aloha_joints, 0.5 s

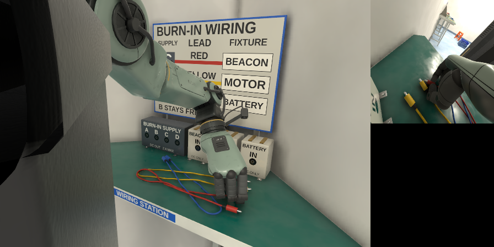R joints 46 17 55 -29 -97 148, 270 -376 -4, -3 -17 -99, -99 14 0, 0, tips 21 43 127, 25 66 130, 8 52 85, -14 48 75. Torso joints 824. Base. Camera -172 -136 327, 93 -24 -28, -24 -97 2
[0.808, 0.290, 0.964, -0.506, -1.700, 2.585, 0.00, 0.021, 0.043, 0.127, 0.025, 0.066, 0.130, 0.008, 0.052, 0.085, -0.014, 0.048, 0.075, 0.824, 0.000, 0.000, 0.000]

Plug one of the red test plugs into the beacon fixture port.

[0.806, 0.261, 1.074, -0.512, -1.771, 2.545, 0.00, 0.024, 0.055, 0.123, 0.027, 0.055, 0.124, 0.008, 0.052, 0.078, -0.014, 0.050, 0.069, 0.824, 0.000, 0.000, 0.000]
